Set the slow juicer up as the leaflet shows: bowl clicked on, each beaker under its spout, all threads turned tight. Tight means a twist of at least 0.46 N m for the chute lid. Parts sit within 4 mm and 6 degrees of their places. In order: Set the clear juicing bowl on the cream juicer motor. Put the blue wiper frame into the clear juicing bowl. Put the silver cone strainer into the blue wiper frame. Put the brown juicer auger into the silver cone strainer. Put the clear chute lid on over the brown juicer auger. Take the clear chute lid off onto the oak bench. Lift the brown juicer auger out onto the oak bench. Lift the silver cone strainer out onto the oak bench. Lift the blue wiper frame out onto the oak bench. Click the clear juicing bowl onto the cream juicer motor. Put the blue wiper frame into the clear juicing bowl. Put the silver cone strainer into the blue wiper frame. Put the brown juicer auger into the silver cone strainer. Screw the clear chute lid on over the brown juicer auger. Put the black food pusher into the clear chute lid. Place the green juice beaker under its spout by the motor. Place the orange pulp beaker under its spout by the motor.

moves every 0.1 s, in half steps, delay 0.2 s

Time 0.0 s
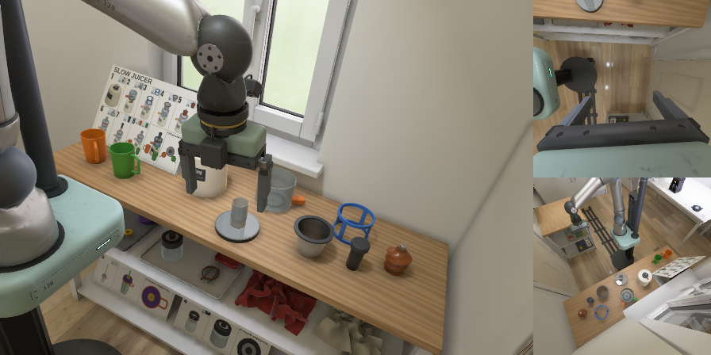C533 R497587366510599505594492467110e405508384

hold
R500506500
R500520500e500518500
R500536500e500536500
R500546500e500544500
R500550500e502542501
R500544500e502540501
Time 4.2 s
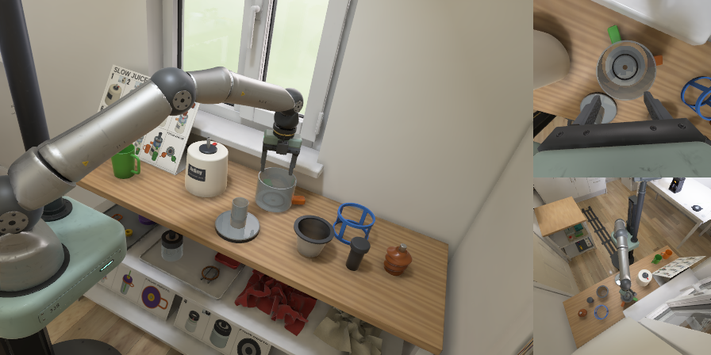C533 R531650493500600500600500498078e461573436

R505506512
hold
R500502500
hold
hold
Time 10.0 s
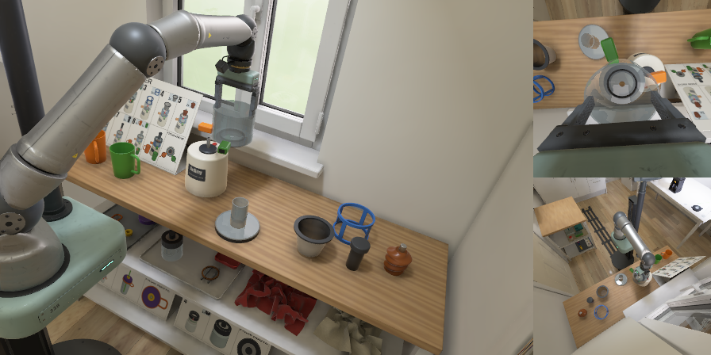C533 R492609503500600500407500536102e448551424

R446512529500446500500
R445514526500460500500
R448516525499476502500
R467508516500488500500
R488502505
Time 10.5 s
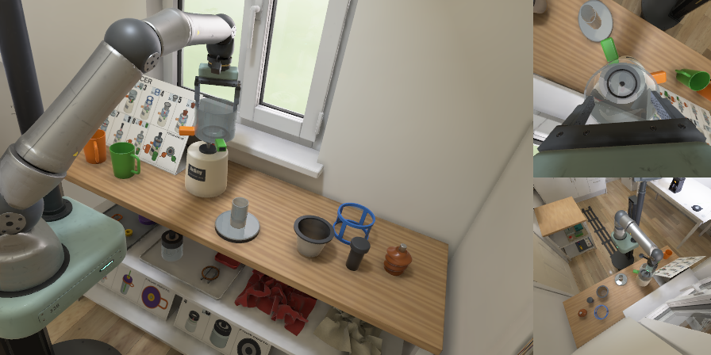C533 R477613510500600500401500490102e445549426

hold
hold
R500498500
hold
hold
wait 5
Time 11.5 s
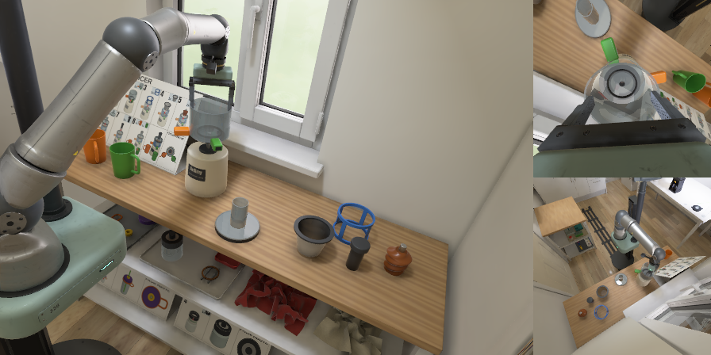C533 R475613512500600500401500487102e444549427

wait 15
R498500499
R496506501
R498522499
R500538500
R500544500
R498540499
R500534500
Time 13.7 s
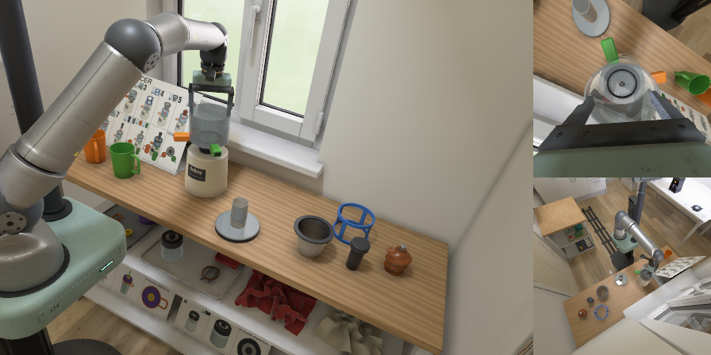C533 R474620512500600500401500487102e445550427

R500528500
R498526499
R498530499
R499532502
hold
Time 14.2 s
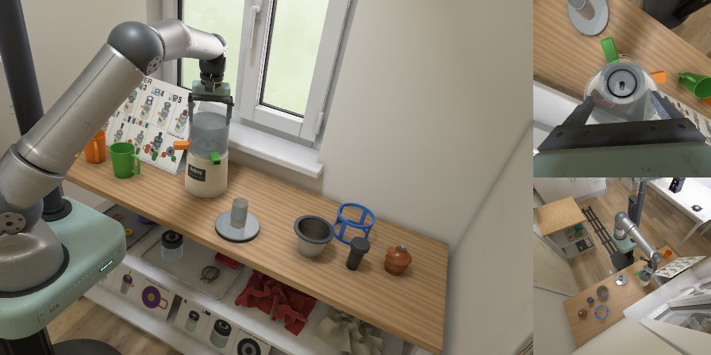C533 R474626512500600501401500487102e446551427

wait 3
R498522501
R498512501
R498502501
R498494501
hold
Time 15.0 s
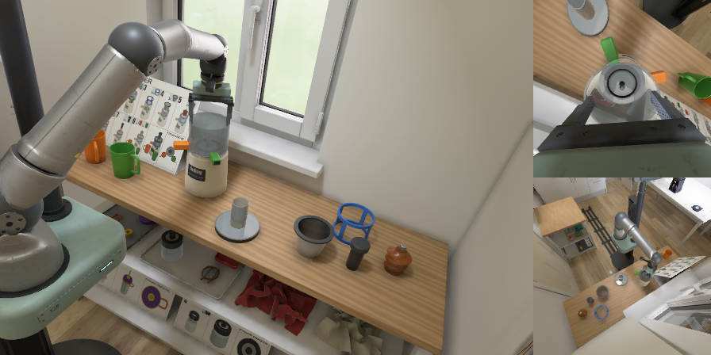C533 R474626512500600501401500487102e446551427

hold
hold
hold
R498494501500500500476
hold
R500500500
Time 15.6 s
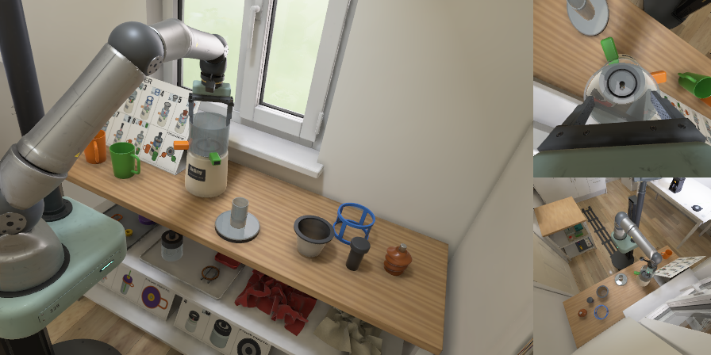C533 R474626512500600501401500487102e446551427

hold
hold
hold
R500482500
R505464497
R524462488498496499500
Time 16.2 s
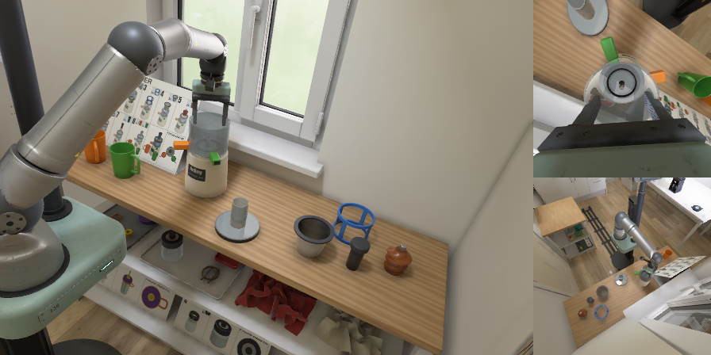C533 R474625512500600500401500487078e446551427

R550474476496492499500
R573484468492486500500
R585492463488478499500
R585500463486470496500
R578506465487468494497
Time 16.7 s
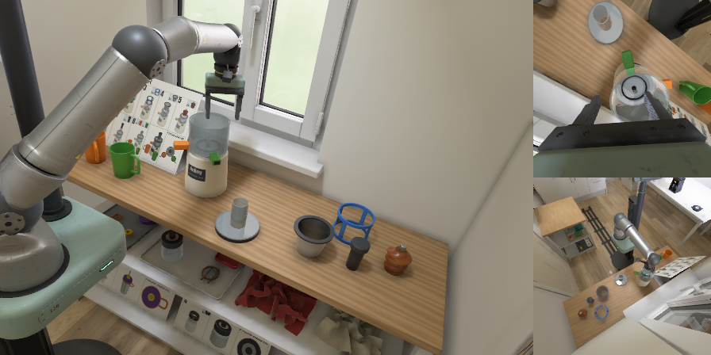C533 R487617506501600496402500478078e448552426

R574514466487468494500
R575520469488468492500
R572522470488468492500
R572524472488466491497
R572528472488466491500
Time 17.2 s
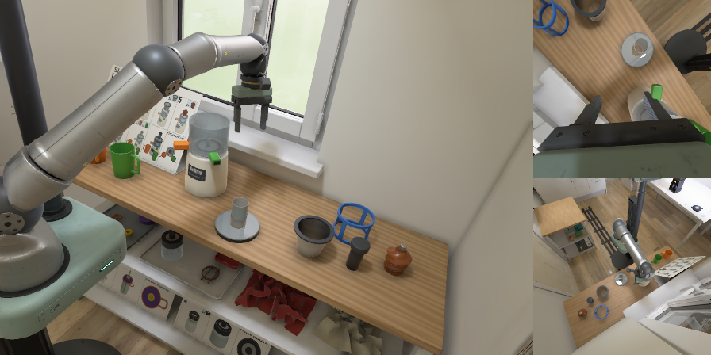C533 R508620497508599485414500449075e456560428

R572530472489468489500
R571530474489468489500
R571530474491468489500
R571532474491468487500e523516484
R571534474492468485496
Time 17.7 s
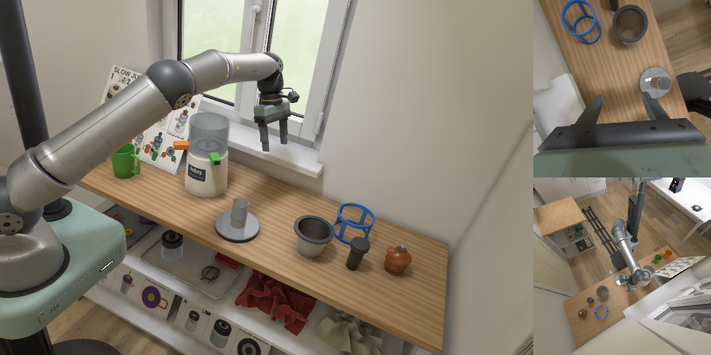C533 R528628489523595479434500425072e461567428

R570534478494468486500
R570534480494466486495
R570534478494466486500
R568532477495468486500
R570534478497468487500
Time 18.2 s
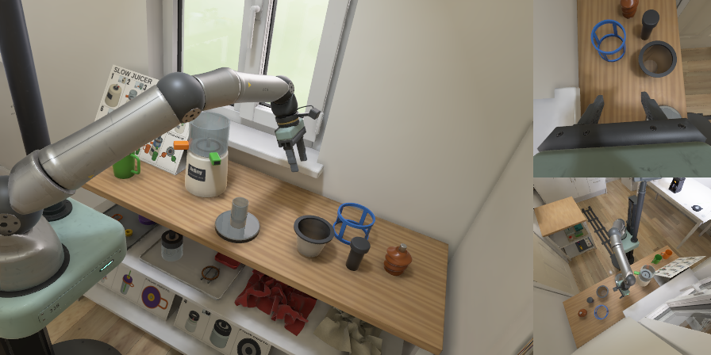C533 R548638482541589482461500408067e467571424

R570534480498468485500
R570534480498468483500
R567534481500466485500
R569534482500466485500
R571534482502468484500
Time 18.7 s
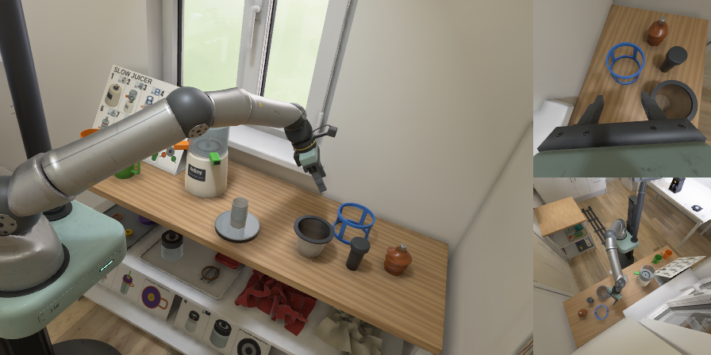C533 R568647477557582495492500400067e473575418

R574540481502470486500
R579544478503474488500
R572540480503484490500
R556532484502492494500
R531518494
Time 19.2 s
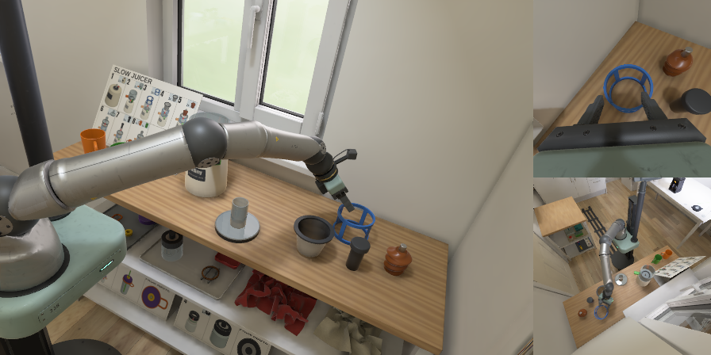C533 R588658471565575513519500402067e481587410

R511506497
hold
hold
R502502501
hold
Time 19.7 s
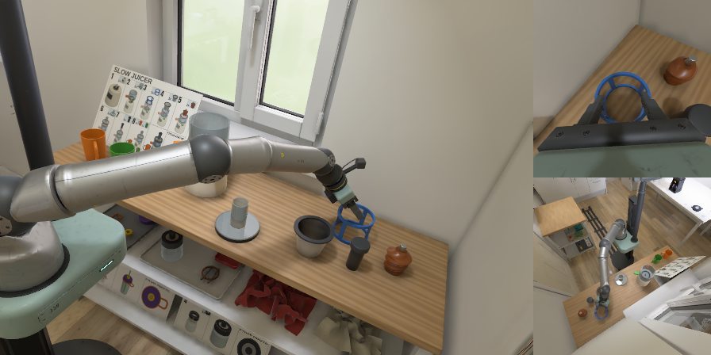C533 R594661469566574514521500402067e484596410

hold
hold
R506510502
R514520504
R515524504
R514518502
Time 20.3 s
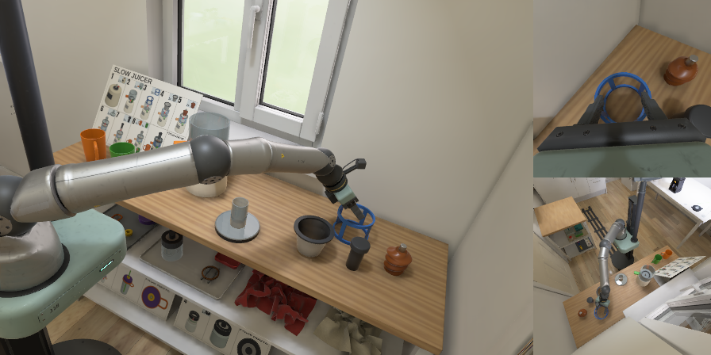C533 R595662469566574514521500402067e484597411

R508510502
R504506501500500500531
R502498501
hold
hold
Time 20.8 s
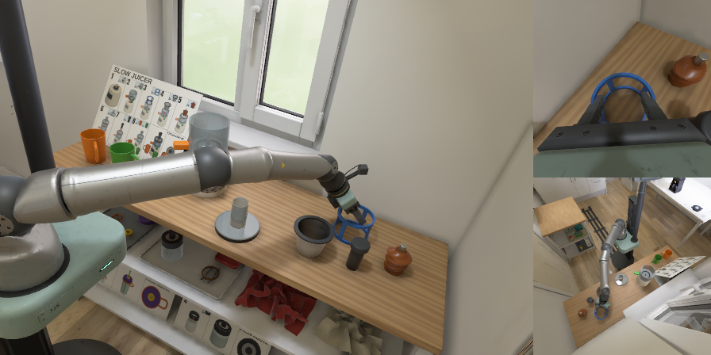C533 R598667470566574514521500402069e485604413

hold
R500500500
hold
hold
R500500500
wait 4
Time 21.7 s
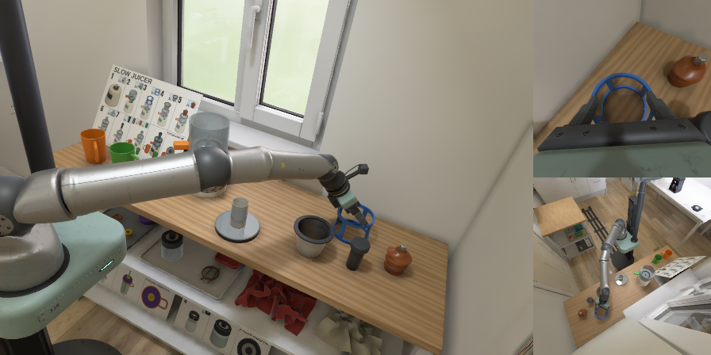C533 R598666470566574514521500402087e485604413

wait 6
R500496500501500498523
R493474502
R484446506500498500500
R463430513500496500500e488430476
R445426518500496500500
R432426523500494500500
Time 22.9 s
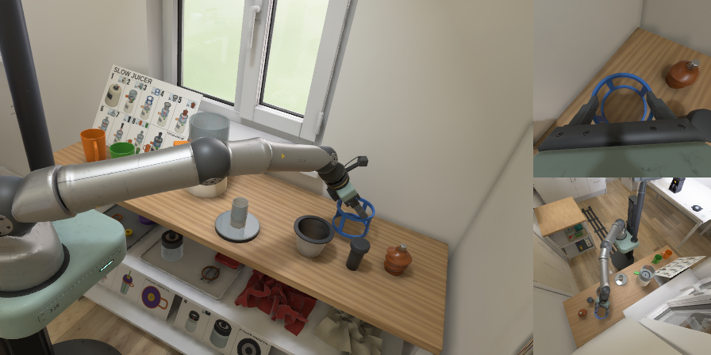C533 R595658471566574515522500403087e484599412

R424432527499492502500
R422438526499492502500
R422438528500492500500
R422438528500492500500
R420440528499492502500
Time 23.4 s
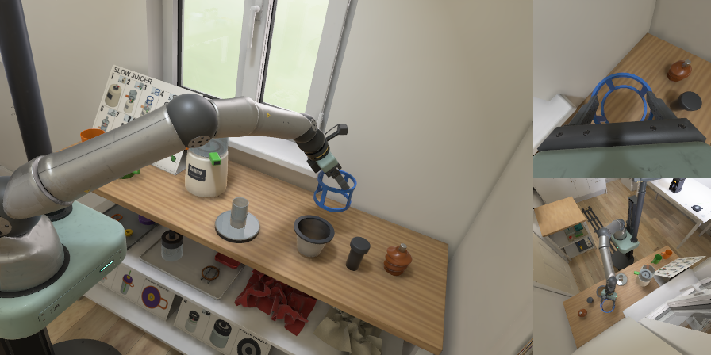C533 R575639478565574519529500404087e476574406

R419442530499490502500
R417442531500490500500e459446485
R417442529500492500500
R417444529499492502500
R417446531501490502500
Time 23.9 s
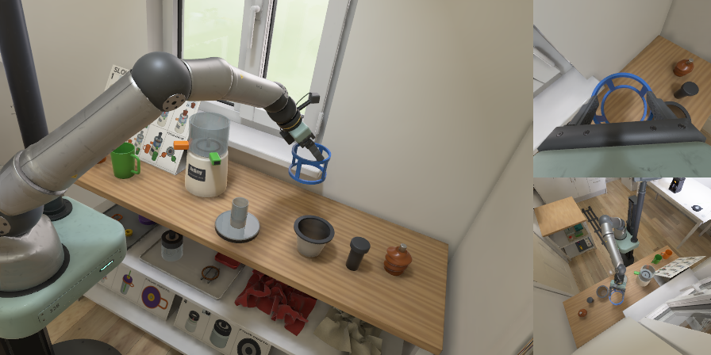C533 R552623486563573525537500407087e463556403

R417448529500490500500
R415448529500492500500
R412450532499492502500
R412454532499492502500
R411458532500492500500
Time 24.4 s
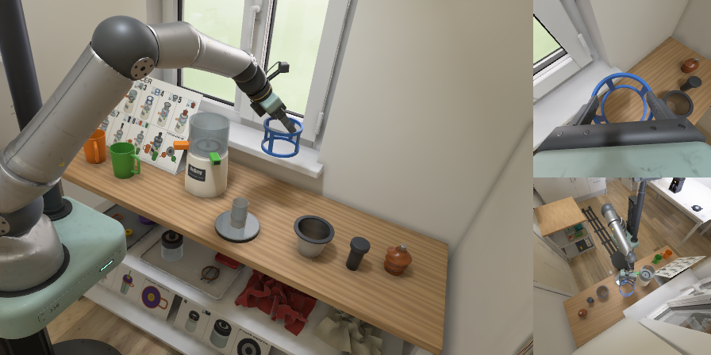C533 R529608494561574530544500410087e450544401

R408462533500490500500
R408468533500490500500
R406478532500492500500
R404486534500492500500
R404494534499494502500
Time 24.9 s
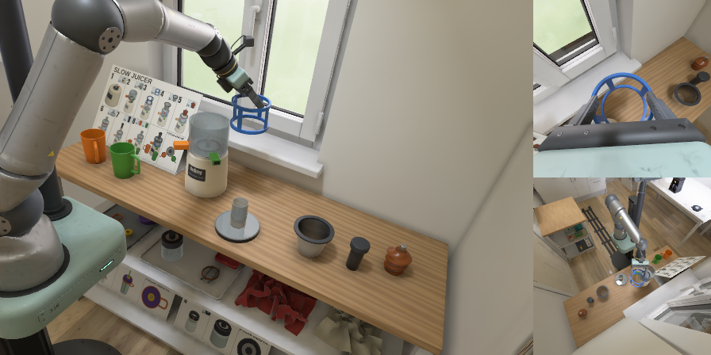C533 R503598503558573535552500414087e436536401

R406502532499494502500
R418506527
R438508520
R468506512
hold
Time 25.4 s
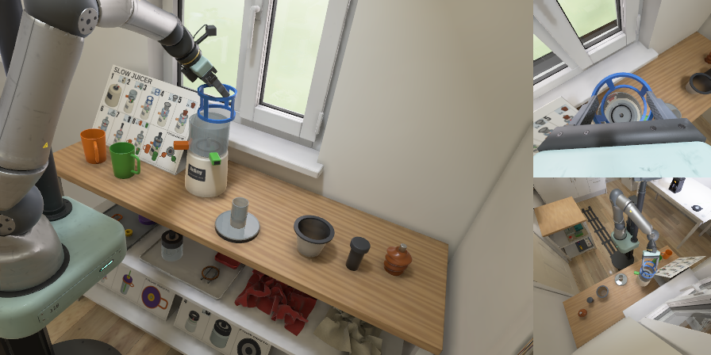C533 R478597512556574538556500417087e426532404

R498500499
hold
hold
hold
hold
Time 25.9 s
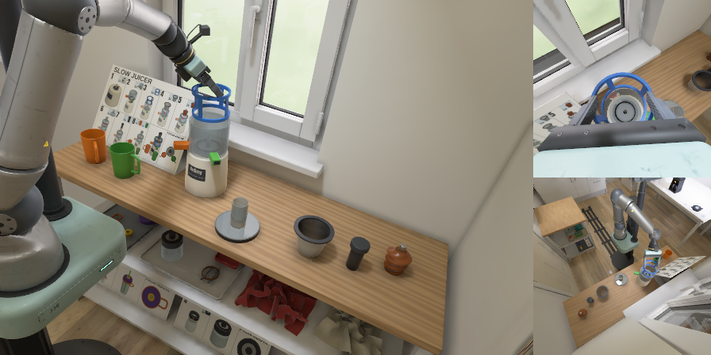C533 R476598512556574538556500417087e425532405

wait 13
R500506500497500503500
R502512501494500507500
R502524501
R500536500499500502500
R500548500
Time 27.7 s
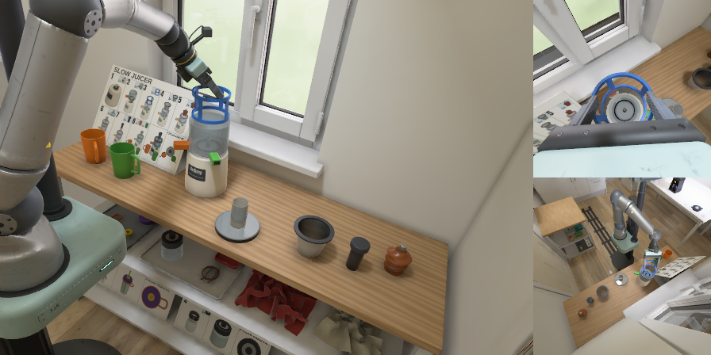C533 R476600513554576536556500417087e427532405

R502560501
R499570502
R498572499
R498560499
R500546500
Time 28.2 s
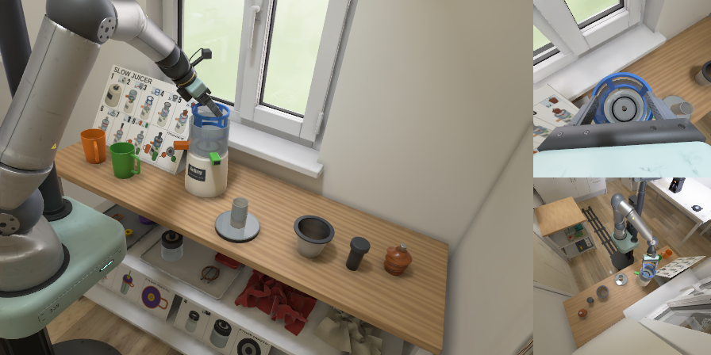C533 R476616513553577536556500417087e431535409

R500536500e518512509
R501530498
R501516498
hold
hold
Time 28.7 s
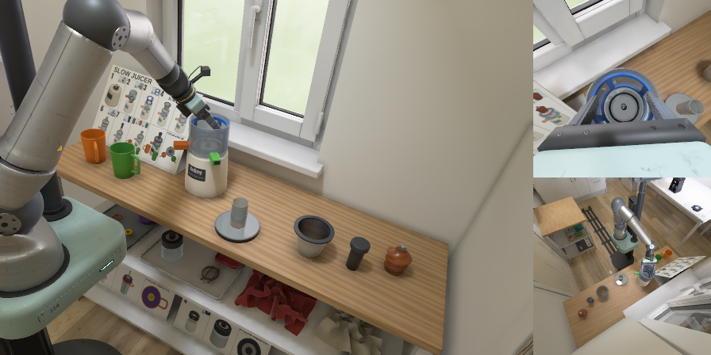C533 R476626513554576536556500417087e435538413

R499510498
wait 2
R499506498
R499502498
R499500498
hold
R500500500499500502490
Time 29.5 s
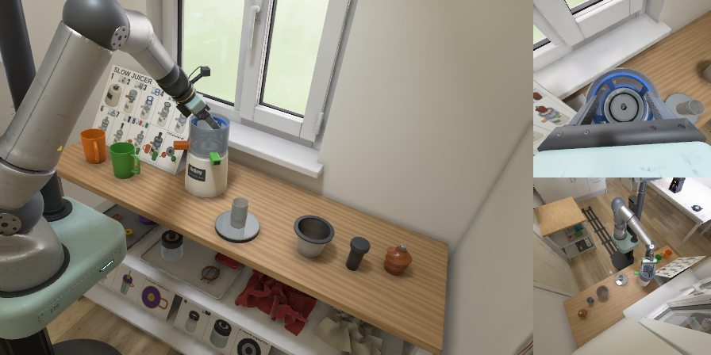C533 R476626513554576536556500417087e435538413

R500500500499500502490
R500500500500500500490
R500500500500500500488
hold
hold
hold
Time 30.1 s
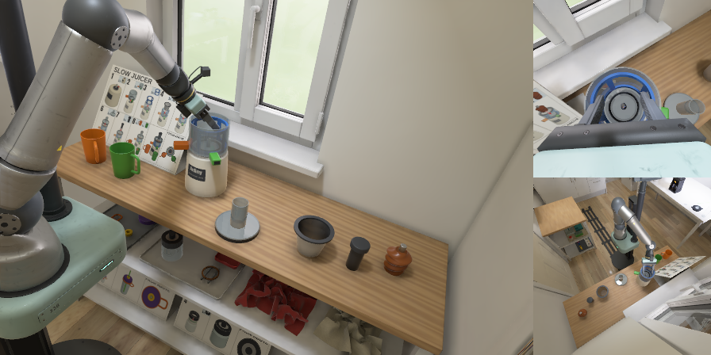C533 R476626513553577536556500417065e435538413

hold
R497478497
R496458493
R509460482
R531472471
R554482455500504500500
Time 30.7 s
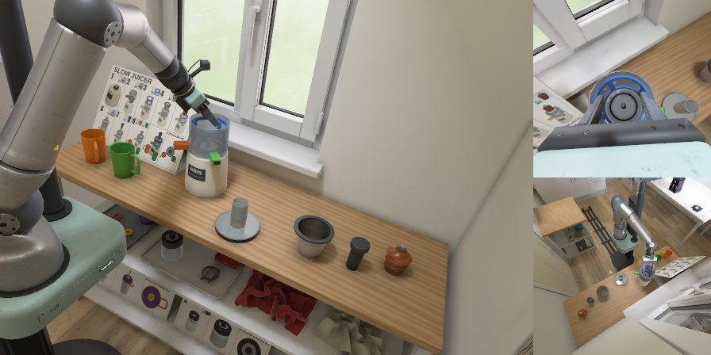C533 R476620511553577536556500417065e433536410

R570488442500506500500
R580494435500508500500
R582500433500510500497
R581508433500510500500
R582516433500510500500
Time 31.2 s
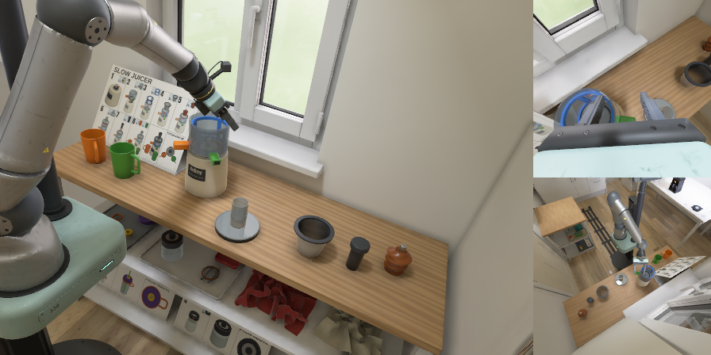C533 R493616497555577533552500414064e431533401

R581522433500510500500
R578528436500510500497
R576534436500510500500
R575542438500510500500
R573548439501510498500
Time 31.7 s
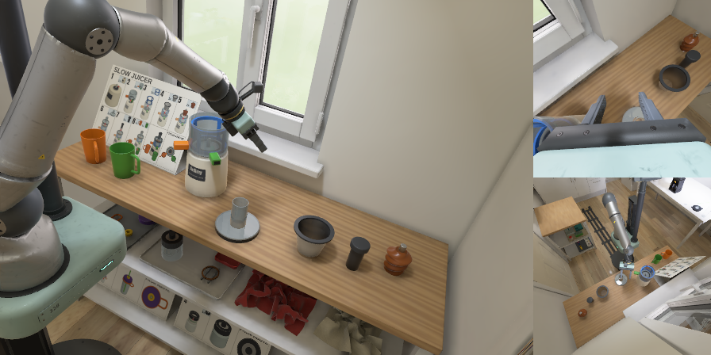C533 R515622478557577528543500410059e437535395

R570552440501510498497
R567556444500510500500
R567560446500510500500
R564562447498510499500
R562566448498510499500e549538497
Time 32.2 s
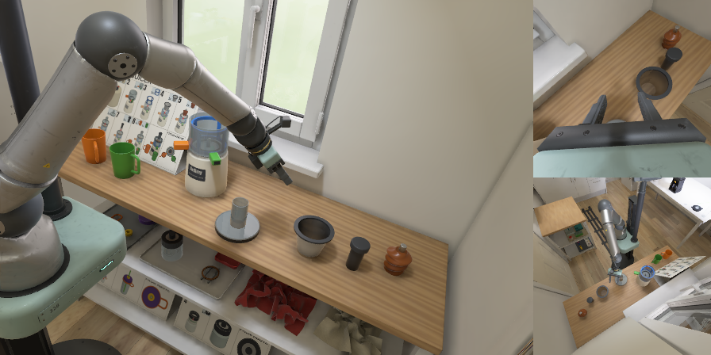C533 R535637462560577522534501406056e448541393

R561568450501510498500
R559568452501508498500
R549558464500504500500
R539546471
R521526483500502500500
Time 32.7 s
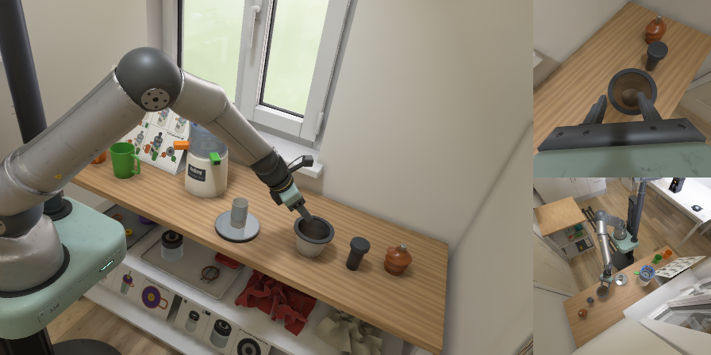C533 R552655448562577517527500404056e461552393

R507508496
hold
R500500500
hold
hold
R508510500
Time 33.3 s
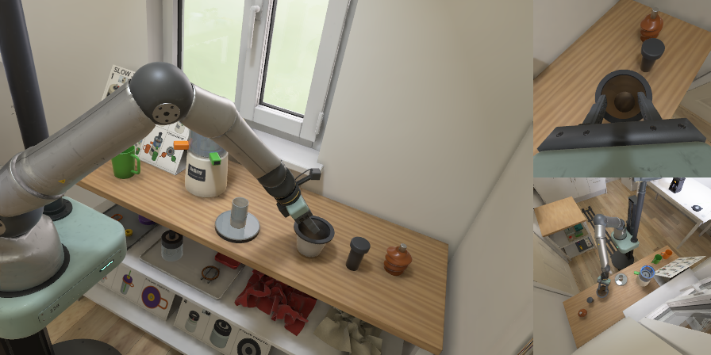C533 R556660445562577517526500403056e466557392

R518522501
R520526501
R514522504
R508512502
R502504501500500500530
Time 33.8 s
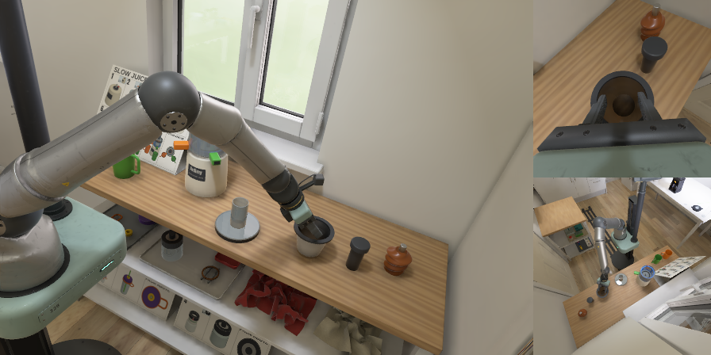C533 R560664445562577516526500403056e469560393

R500498500
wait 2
R500498500
hold
R500498500
hold
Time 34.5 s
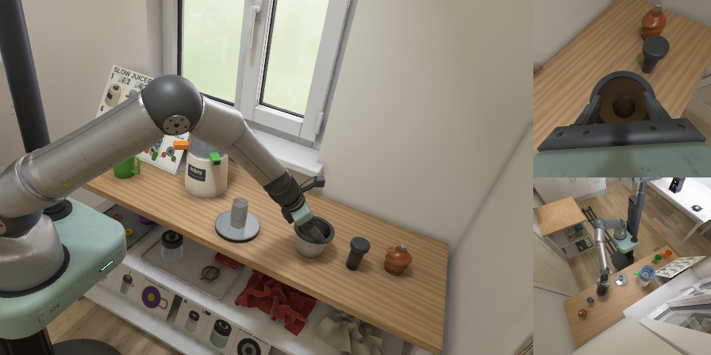C533 R560665446562577517526500403075e470562393

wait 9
R495470505500500500535
R487440511500498500500
R471422523501494498500
R456420533500490500500
R445418543500486500500
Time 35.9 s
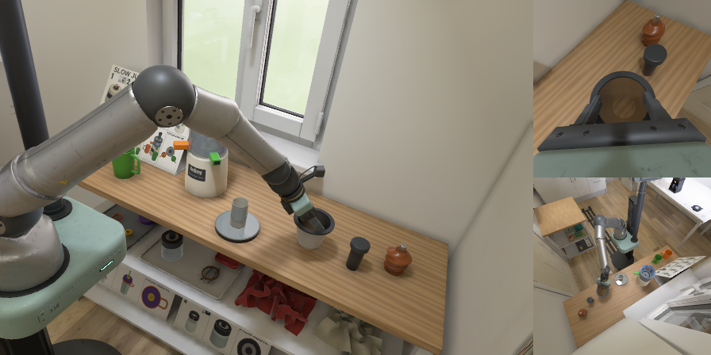C533 R558657448562577517527500404075e467558392

R441422548500484500500
R439426550500482500500
R436428551500482500500
R436430551500482500500
R436430553500482500500
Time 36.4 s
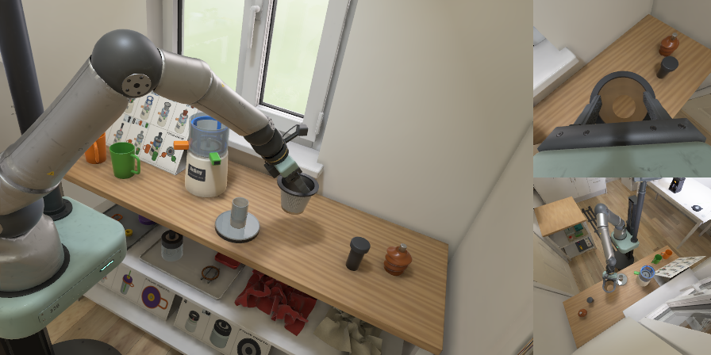C533 R542635460559576526541500409075e454546389

R433432554500482500500
R433432554500482500500
R433434554500482500500e475484485
R431436554502482501500e478488488
R431438556502482501500e476488496
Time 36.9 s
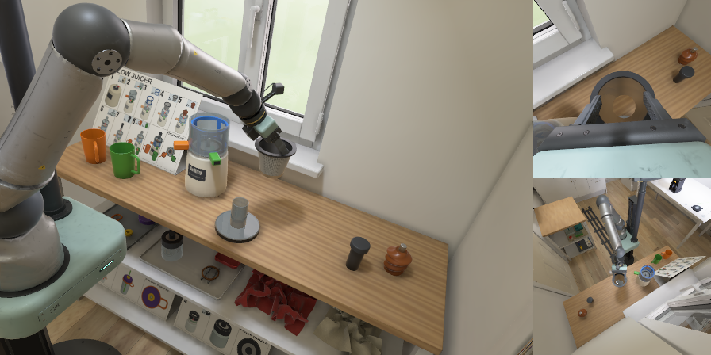C533 R524616475554576536556500417075e443538386

R428442559500482500500e479488502
R426448559500482500500e481490507
R423454560500482500500e483492510
R419464563500482500500e485494517
R416478566500482500500e490494522
